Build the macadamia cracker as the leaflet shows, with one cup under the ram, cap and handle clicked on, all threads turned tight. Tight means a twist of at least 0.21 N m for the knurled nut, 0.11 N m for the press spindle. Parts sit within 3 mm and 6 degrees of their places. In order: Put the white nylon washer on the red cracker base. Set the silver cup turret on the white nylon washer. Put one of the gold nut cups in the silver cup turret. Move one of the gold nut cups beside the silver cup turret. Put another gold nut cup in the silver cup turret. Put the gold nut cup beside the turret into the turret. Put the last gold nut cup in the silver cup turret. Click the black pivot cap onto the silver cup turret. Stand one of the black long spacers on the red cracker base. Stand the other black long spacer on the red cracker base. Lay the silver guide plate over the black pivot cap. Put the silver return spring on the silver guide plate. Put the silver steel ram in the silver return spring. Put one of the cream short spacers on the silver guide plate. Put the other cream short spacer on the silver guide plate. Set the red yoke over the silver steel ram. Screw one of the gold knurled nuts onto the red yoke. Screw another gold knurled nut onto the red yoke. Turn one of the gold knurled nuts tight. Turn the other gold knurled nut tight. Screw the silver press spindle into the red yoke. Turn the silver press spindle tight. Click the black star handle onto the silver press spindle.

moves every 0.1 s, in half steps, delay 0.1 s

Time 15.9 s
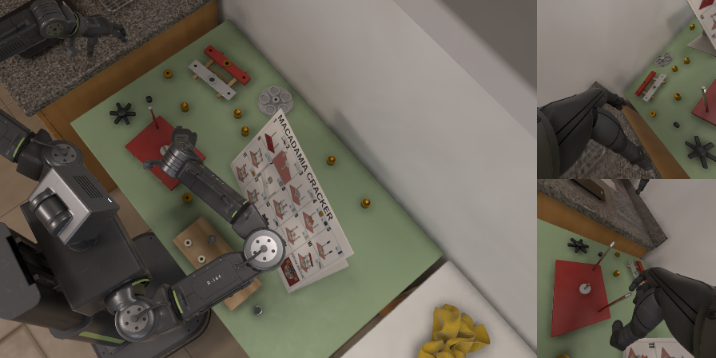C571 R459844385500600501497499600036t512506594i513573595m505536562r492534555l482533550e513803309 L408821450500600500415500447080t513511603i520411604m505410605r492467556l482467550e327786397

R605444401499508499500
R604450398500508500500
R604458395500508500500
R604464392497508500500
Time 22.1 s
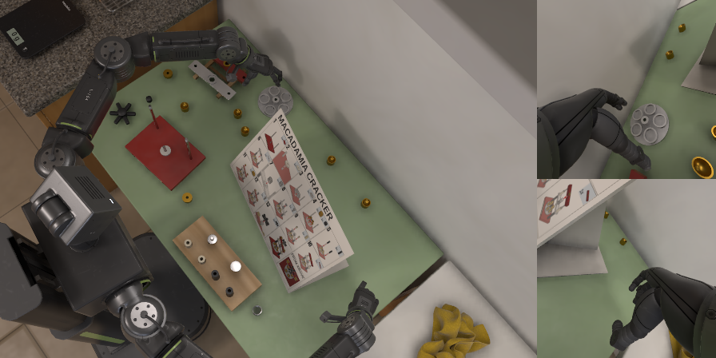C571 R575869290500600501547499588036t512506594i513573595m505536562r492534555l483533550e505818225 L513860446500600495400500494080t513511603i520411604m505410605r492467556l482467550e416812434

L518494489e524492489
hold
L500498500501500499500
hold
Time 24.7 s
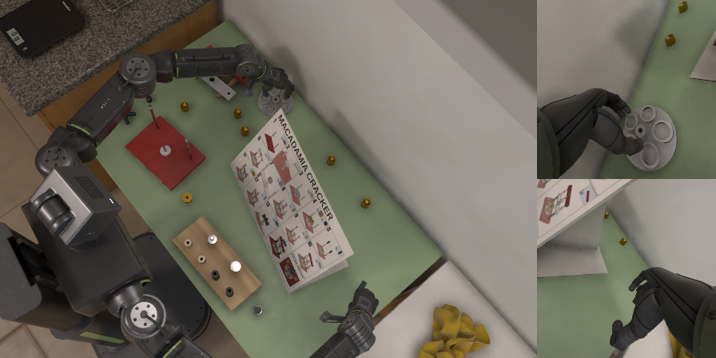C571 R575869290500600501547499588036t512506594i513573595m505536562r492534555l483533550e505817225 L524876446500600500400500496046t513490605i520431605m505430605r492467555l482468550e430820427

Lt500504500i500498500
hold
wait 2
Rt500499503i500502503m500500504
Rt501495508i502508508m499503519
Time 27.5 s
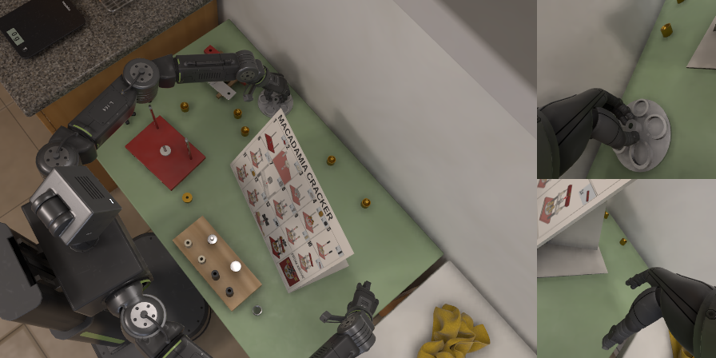C571 R575869290500600501547499588081t513489603i519587605m505590605r492534555l483533550e505817225 L524883446500600500400500496017t513477605i520447606m505447606r492467555l482468550e431824426

Lt500490497i499505498m500504498
Lt501481494i498508497m500508496r500500498l500500498
Lt502477491i498511496m499510495l501500498
L496488499t502478492r500500497l501500498
L494468497t502478492i498511496m499511495l501499498e497480506
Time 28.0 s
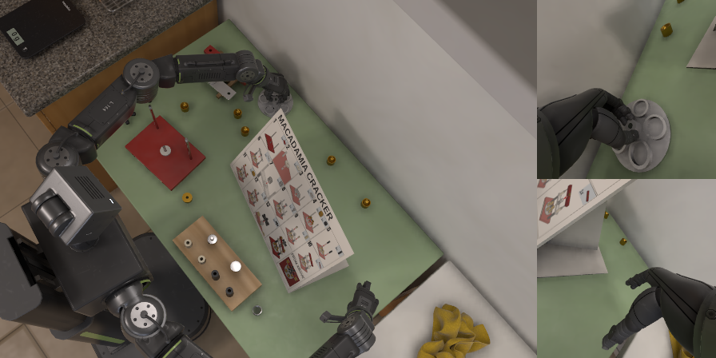C571 R575869290500600501547499588081t513489603i519587605m505590605r492534555l483533550e505817225 L524883446500600500400500496014t513475604i520449605m505448605r492467554l482467548e431824426

L483442489500506500500m500511495r500500498e477462517
L462416476500512500500r500500498l500500498e455448532
L445406468500518500500e438448538
L441410467500518500500i499512496r500500498l500500498e434456534
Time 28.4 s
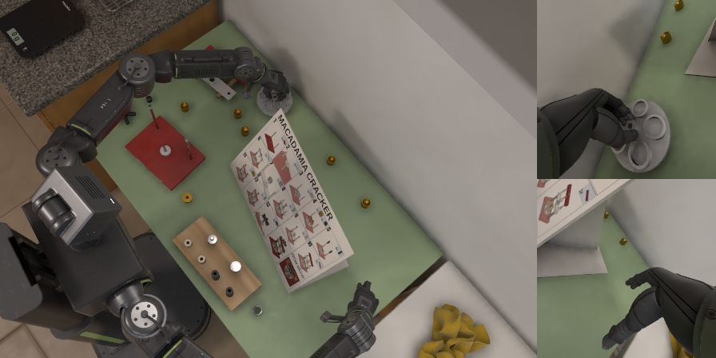C571 R575869290500600501547499588081t513489603i519587605m505590605r492534555l483533550e505817225 L522877445500600500400500499013t513475604i519449605m504448605r492467551l483467546e427819429

L451434471500516500500e449470524
L467468480499512501500e472488513
L481494488t501478492i498511496r500499498l500499499e487498505
Le499502501
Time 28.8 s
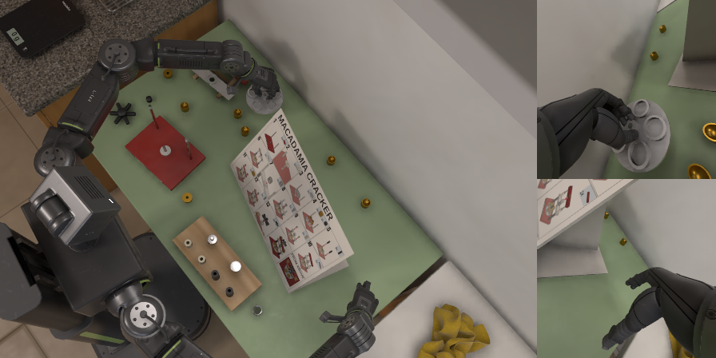C571 R575869290500600501547499588081t513489603i519587605m505590605r492534555l483533550e505817225 L514865440501600501400501508013t513475604i521449605m505448605r492467549l482467544e417813434

hold
hold
hold
Lt502478492r500499499l500499499
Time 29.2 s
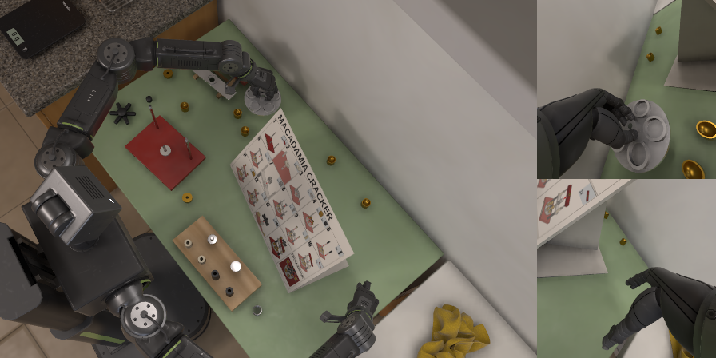C571 R575869290500600501547499588081t513489603i519587605m505590605r492534555l483533550e505818225 L513866440500600500400500509013t512475604i521449605m505448605r492466548l482466543e417813434

hold
B499495506
B498487518
Lt503478492r499499500 B497478532
B497469544
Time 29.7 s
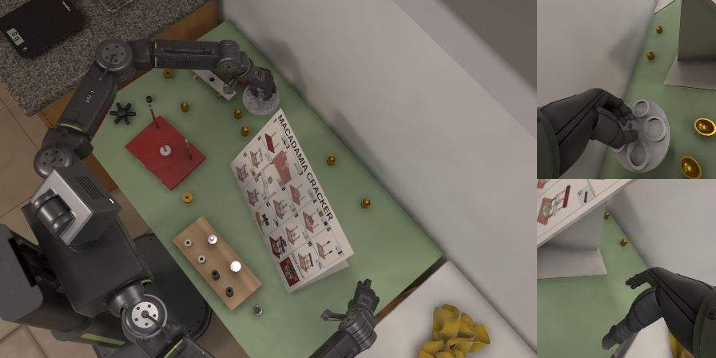C571 R576869292500600500545500589081t513489603i519587605m505590605r492534555l483533550e508818225 L511866440500600500400500507013t512475604i521449605m505448605r492465547l482465542e415813432

L499496496 B496461555
B496454564
B496449572
B496445577
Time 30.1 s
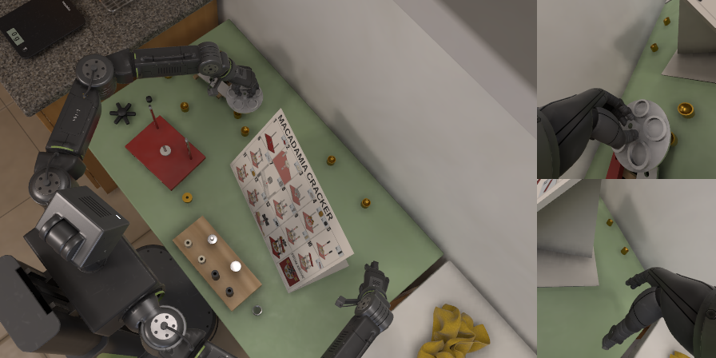C571 R583869304500600501531499595081t513489603i519587605m505590605r492534555l483533550e526818228 L497866441500600500400500492013t513475604i521449605m505448605r491464547l482465542e403813419

B495443580
B495443581
B496444579
B496447575
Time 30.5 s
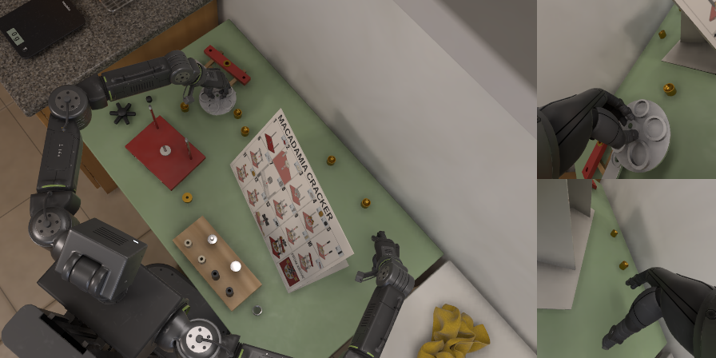C571 R591869325500600501509499600081t513489603i519587605m505590605r492534555l483533550e553818238 L477866439500600500405500470013t513475604i521449605m505448605r491464547l482465542e390813397

B496452568
B496458560
B496465549
R496496499 B497474538
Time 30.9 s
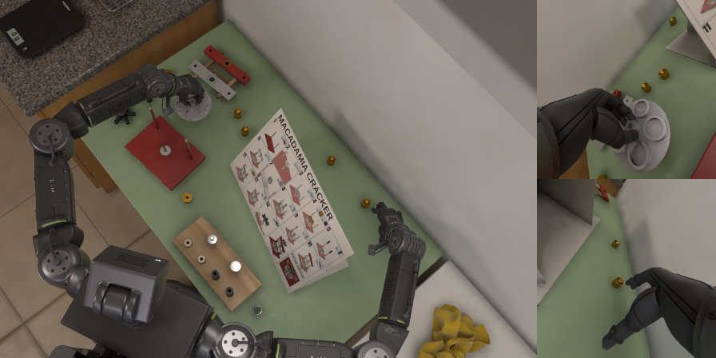C571 R594869344499600501489499599081t513489603i519587605m505590605r492534555l483533550e573818251 L459866433500600500412500452013t513475604i521449605m505448605r491464547l482465542e383813375

B498483524
B499492511
hold
hold
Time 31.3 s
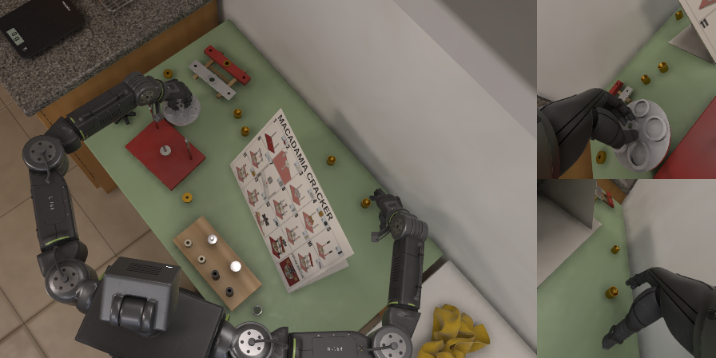C571 R595869352499600500481499598081t513489603i519587605m505590605r492534555l483533550e581818258 L453866430500600500417500445013t513475604i521449605m505448605r491464547l482465542e381813366

hold
hold
Li497512496
hold
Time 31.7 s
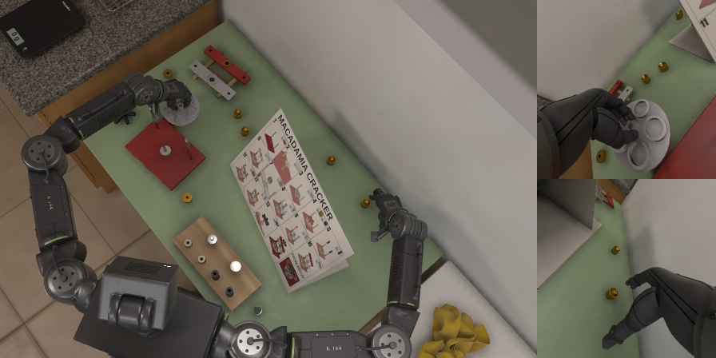C571 R594869352500600501481499598081t513489603i519587605m505590605r492534555l483533550e581818258 L453866430500600500416500445013t513475604i521449605m505448605r491464547l482465542e381813366

hold
R490510524500490500500t500502501i500498501m500498500 L500466488500506500500
R481520548500482500500t500507501i500492500m500492500 L504434477500510500500
R475528563500476498500t500512501i500489500m500488500 L511402456500514500500
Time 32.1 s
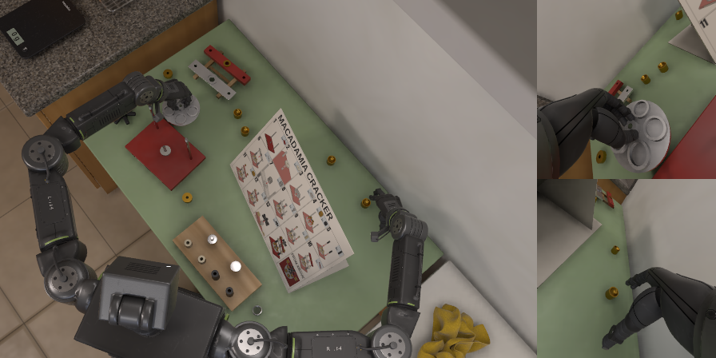C571 R594869352500600501480499598081t513490603i519587605m505589605r492534555l483533550e581818258 L453865430500600500416500446013t513475604i519449606m505449605r491464547l482465542e381813366

R475526561500476498500t500512501i501490500m500488500 L512392437500514500500
R481524544500480498500i501496500m500494500 L497392419500514500500e456454479
R486518525t500504499i500497500m500495500 L475402407500512500500e438458469
R491512509500492498500t500499499i500501500m500499500 L444428400500510500500e418468456
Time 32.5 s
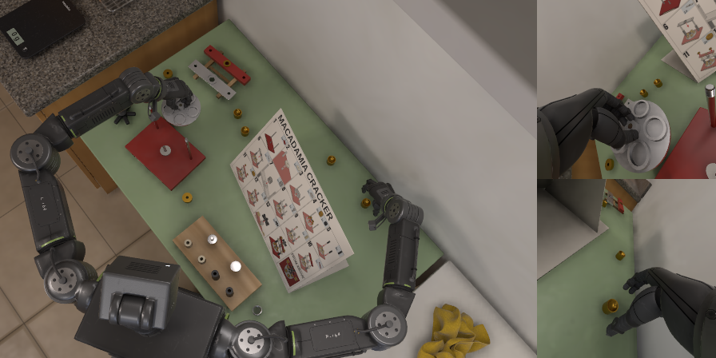C571 R591874362500600500468500595059t513504606i520575606m505576605r492534555l483533550e580821270 L455849422500600501412500452013t513475604i519449606m504449605r491464547l482465542e376806364

R496504503t500497500i500497500m500496500r500500499l500500499 L423458399498508500500
Rt500499500i500498500m500498500r500499500l500499500 L424514415498506500500
R498498500t500502500 L439564437498506500500
Rt500501499 L464604461
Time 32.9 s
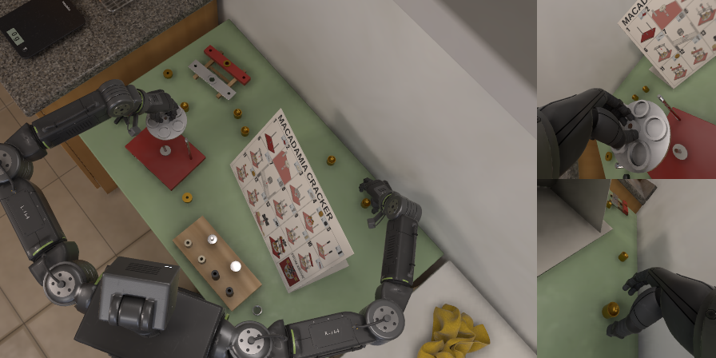C571 R590876363500600500464500593058t513502605i520572606m505573605r492534555l482533550e579822272 L445841406500600502410501456013t513475604i519449606m504449605r491464547l482465542e362803356

Rt500502500 L483620480
Rt500502500 L493612491498502500500
Ri500499500m500499500r500501499l500501499 L497594494e505530505
Rt500500499i500501500m500501500r500501500l500501500 L497568496e507518505
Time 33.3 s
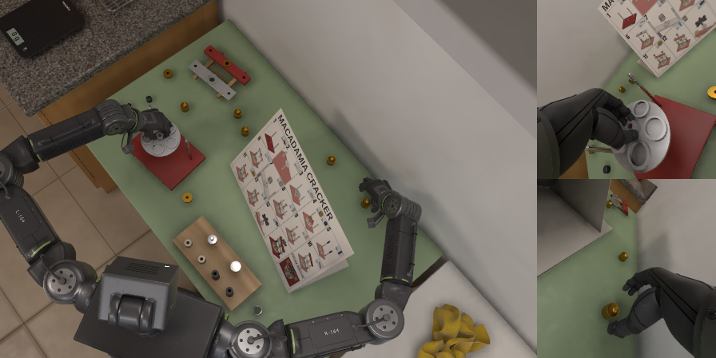C571 R590876364500600500464501593055t513505605i520572606m505572605r492533555l482532550e579822272 L441859402500600501409500458013t513475604i519449606m504449605r491464547l482465542e357810353

Rt500501500i500499500m500499500 L499544496
Ri500501500m500501500r500500501 L500522498
L500508498t502478492i498512495m500510496
hold
